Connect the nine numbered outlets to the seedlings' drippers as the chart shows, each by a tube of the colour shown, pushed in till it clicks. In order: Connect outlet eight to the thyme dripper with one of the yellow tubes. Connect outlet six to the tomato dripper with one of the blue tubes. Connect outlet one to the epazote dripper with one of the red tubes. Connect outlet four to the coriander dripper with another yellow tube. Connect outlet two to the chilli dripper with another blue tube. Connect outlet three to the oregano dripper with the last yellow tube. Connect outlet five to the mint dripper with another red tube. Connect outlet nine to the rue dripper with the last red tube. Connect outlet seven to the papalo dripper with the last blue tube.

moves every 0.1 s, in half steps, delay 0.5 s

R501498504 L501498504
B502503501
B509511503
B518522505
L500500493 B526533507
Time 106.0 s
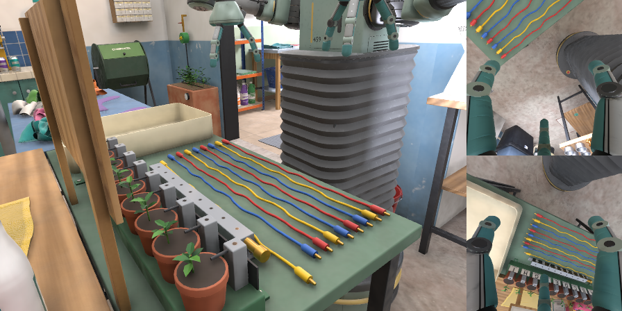C522 R496523489500600500550500414142t500418647i571541647m429541647e476475555 L565514430500600500449500586142t500582647i571459647m429459647e619483395

B533542510
B538549512
R505496496 B542553512
B542554512
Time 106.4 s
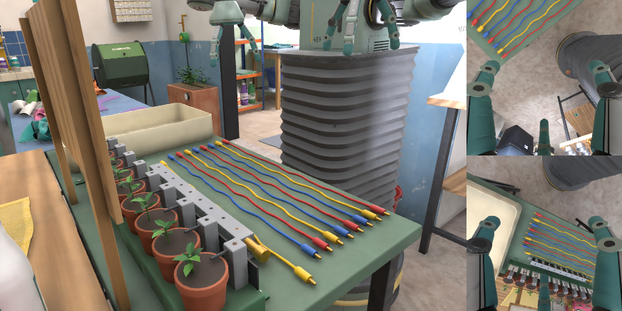C522 R496522487500600499551499414142t500418647i571541647m429541647e475475553 L565514428500600500449500586142t500582647i571459647m429459647e619483394

B540551512
B535545511
B529537509
B522528507
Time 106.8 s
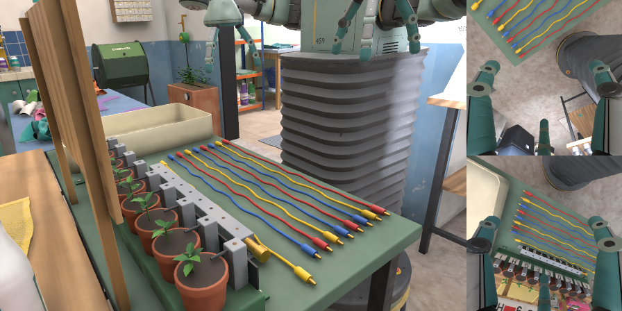C522 R494523461500600500553500415142t500418647i571541647m429541647e473475530 L565514404500600501446500584142t500582647i571459647m429459647e620483375

B513517504
hold
hold
hold
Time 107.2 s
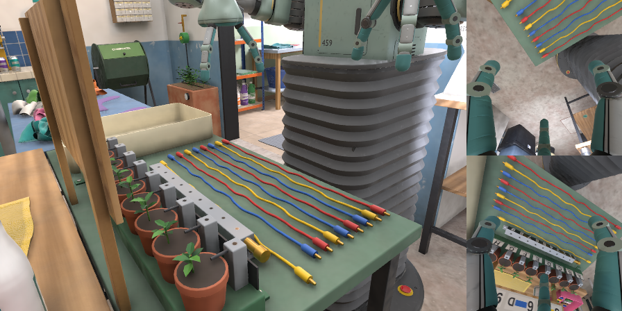C522 R494523432500600501556500417142t500418647i571541647m429541647e469474501 L566515377500600501444499583142t500582647i571459647m429459647e622483350

hold
hold
hold
hold
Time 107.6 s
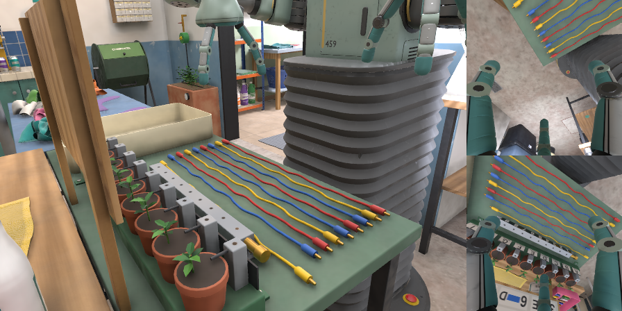C522 R494523424500600500557500417142t500418647i571541647m429541647e468474490 L567514370500600501443499582142t500582647i571459647m429459647e623482340

hold
hold
hold
hold
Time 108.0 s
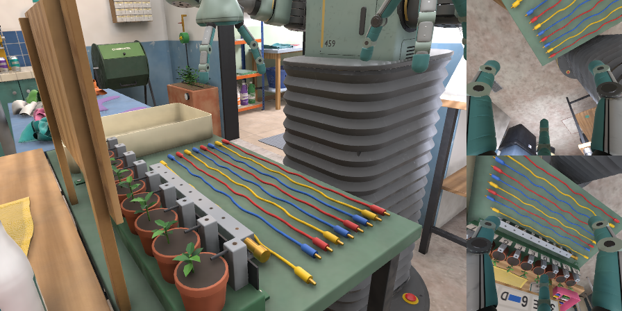C522 R494523425500600500556500417142t500418647i571541647m429541647e469474490 L567514371500600501443500582142t500582647i571459647m429459647e623483340

hold
R493502508501500502500t500502500i498499500m502499500 L475506506500474500500t500497500i498501500m502501500
R485504516504502502500t500511500i491495500m509495500 L451512512500446500500t500489500i490506500m510506500
R476508525505504504500t500512500i490494500m510494500 L430520517500418500500t500488500i490506500m510506500
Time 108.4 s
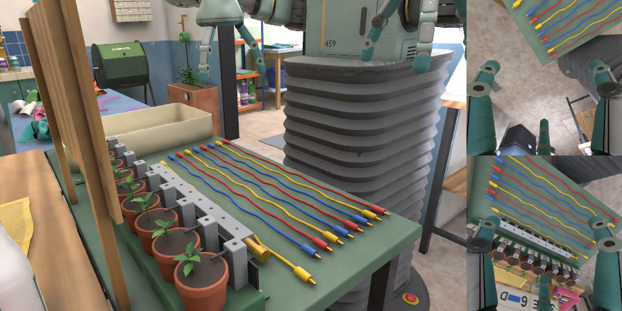C522 R494523425500600500556500417142t500418647i571541647m429541647e469474490 L567514371500600500443500582142t500582647i571459647m429459647e623483340

R470510527507504502500t500510500i491495500m509495500 L426522518500402500500t500490500i490506500m510506500e419516499
R467514530508506504500t500507499i491495499m509495499 L429524516498396501500t500493500i491505500m509505500e426516501
R467516532512506506500t500506500i491495500m509495500 L438526514498392501500t500494500i490506500m510505500e437514502
R464520535513508508500t500505500i491495500m509495500 L444528512498392501500t500495500i490505500m510505500
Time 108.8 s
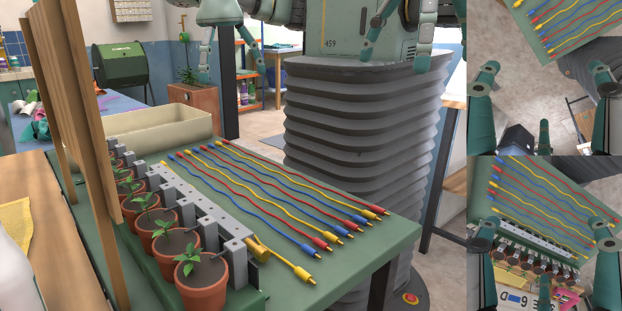C522 R494523425500600501556501417142t500419647i569540647m431540647e469474489 L565515371500600501439499579142t500580647i570460647m430460647e623483340

R462524536516510508500t500506500i490494500m510494500 L448528511500392500500t500494500i491505500m509506500e444522505
R459528536517510510500t500507500i490494500m510494500 L451528512500392500500t500493500i490506500m510506500e445526506
R459532536518512511500t500508500i490494500m510494500 L451528512498392501500t500492500i490506500m510506500e452520506
R460534537520512513500t500508500i490494500m510494500 L454532512497392502500t500492500i490506500m510506500e453518508
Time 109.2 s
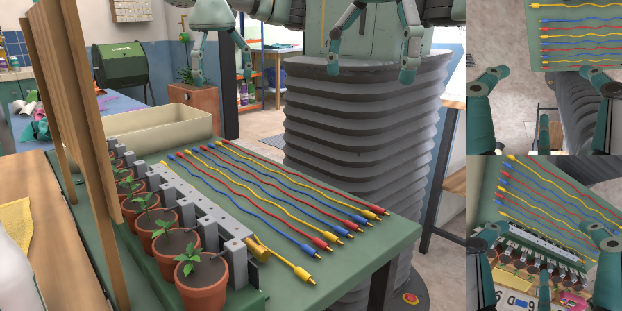C522 R489525429498600504554505416116t500433647i557533647m443533647e468474492 L554519373500600500407500538116t500567647i557467647m443467647e610485340

R462534536521512512500t500508500i490494500m510494500 L456532511492392503500t500492500i490506500m510506500e456512508
R464536535520512510500t500508500i490494500m510494500 L458534511488392504500t500492500i490506500m510506500e454506509
R467542532520512510500t500508500i489494500m511494500 L460536513484392505500t500492500i489506500m511506500e453498510
R467544530518510511500t500511500i489494500m511494500 L458536511482392506500t500489500i489506500m511506500e450492513
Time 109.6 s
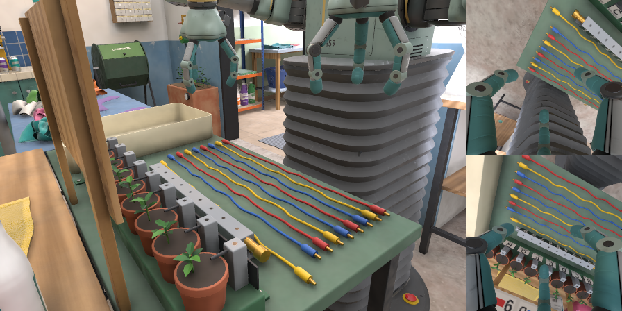C522 R482529434494599513550514414094t500441647i545526647m454526647e467474494 L545523374500600500402500480093t500559647i545474647m455474647e602489340

R469544528518510511500t500512500i489494500m511494500 L460538513481392504500t500488500i489506500m511506500e440494517
R472544526517508510500t500512500i489494500m511494500 L460544510481392504500t500488500i489507500m511506500e439496518
R475544524514508509500t500512500i489493500m511493500 L461548512481392504500t500487500i489507500m511507500e437496522
R478542521512506506500t500512500i490494500m510494500 L460554510481394504500t500487499i495503499m507504499e434506525
